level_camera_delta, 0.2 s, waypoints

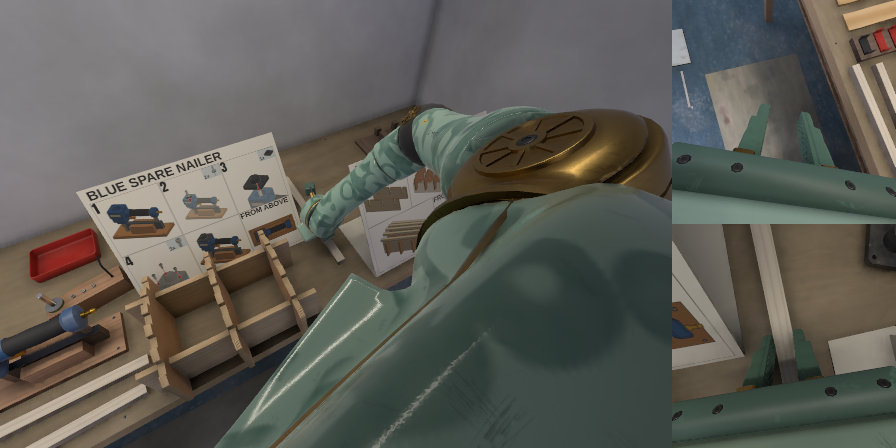R -46 704 542, -8 86 50, 85 -21 48, 22. L -500 546 -225, -58 82 1, 0 -1 100, 33. Base. Head -54 52. Camera 727, 0 78 62, 100 0 0

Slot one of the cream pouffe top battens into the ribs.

R501501500500500500478 L500500500 B500500500
